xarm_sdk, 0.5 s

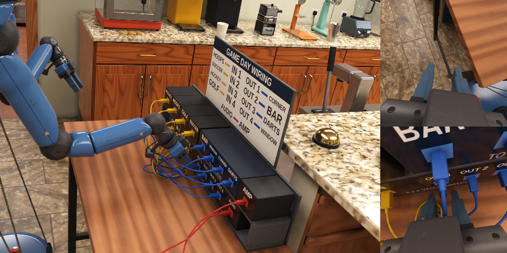R 690 -180 872, 66 0 -75, 0 -100 -1, 28. L 381 443 913, 54 -29 -79, -47 -88 0, 34. Base. Camera 124 -1350 1662, 38 81 -44, 92 -36 14
right.set_servo_cartesian([690.4, -179.7, 872.1, -179.6, -41.6, -0.4])
right.set_gripper_position(252)
left.set_servo_cartesian([381.3, 442.8, 913.1, 179.9, -37.5, -28.1])
left.set_gripper_position(306)
base.move(0.0, 0.0, 0.0)

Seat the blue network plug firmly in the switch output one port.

right.set_servo_cartesian([699.2, -180.4, 863.5, -179.6, -42.0, -0.5])
base.move(0.1, 0.0, 0.0)
